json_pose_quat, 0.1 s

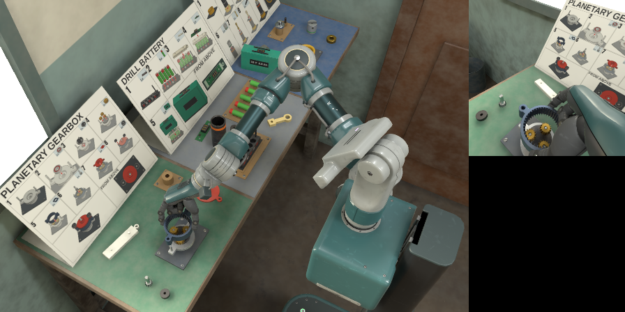R 479 85 114, -13 40 -91, 95 32 1, 48, tips 15 4 124, 14 89 125, 6 45 63, -10 42 57, -22 42 51. Base. Camera 39 548 1265, 29 -51 -81, -88 -47 -2
{"arm": {"position": [0.479, 0.085, 0.114], "rotation": [0.170, -0.567, -0.796, -0.127], "gripper": 0.048, "thumb": [0.015, 0.004, 0.124], "index": [0.014, 0.089, 0.125], "middle": [0.006, 0.045, 0.063], "ring": [-0.010, 0.042, 0.057], "little": [-0.022, 0.042, 0.051]}, "base": [0.000, 0.000, 0.000]}

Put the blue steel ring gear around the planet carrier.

{"arm": {"position": [0.478, 0.085, 0.110], "rotation": [0.174, -0.570, -0.792, -0.130], "gripper": 0.033, "thumb": [0.016, 0.021, 0.125], "index": [0.016, 0.071, 0.125], "ring": [-0.010, 0.042, 0.056], "little": [-0.021, 0.041, 0.051]}}
